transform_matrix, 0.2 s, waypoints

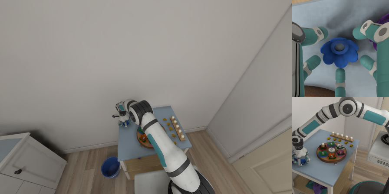R 656 304 27, 3 -5 -100, 49 -87 6, 68, tips 0 -42 147, 41 -13 147, 25 34 147, -25 34 147, -40 -13 147. Base. Camera 28 178 873, 77 -10 -63, -13 -99 0
matrix: 0.873 0.488 0.028 0.656 0.488 -0.871 -0.049 0.304 0.001 0.056 -0.998 0.027; gripper: 0.068; thumb: 0.000 -0.042 0.147; index: 0.041 -0.013 0.147; middle: 0.025 0.034 0.147; ring: -0.025 0.034 0.147; little: -0.040 -0.013 0.147
base: 0.000 0.000 0.000

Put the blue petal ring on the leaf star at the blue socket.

matrix: 0.873 0.488 0.029 0.656 0.488 -0.871 -0.048 0.304 0.001 0.056 -0.998 0.027; gripper: 0.063; thumb: 0.000 -0.038 0.147; index: 0.037 -0.012 0.147; middle: 0.022 0.031 0.147; ring: -0.023 0.031 0.147; little: -0.037 -0.012 0.147
